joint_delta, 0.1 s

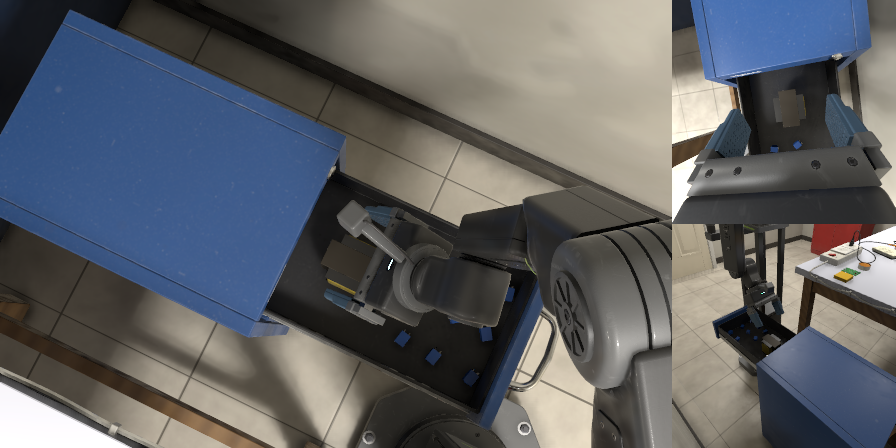R joints 53 66 107 118 33 11, 325 -250 688, 60 0 -80, 0 -100 0, 94. Camera 312 -166 1523, 7 -13 -99, -90 -43 -1

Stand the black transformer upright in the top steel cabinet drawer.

done
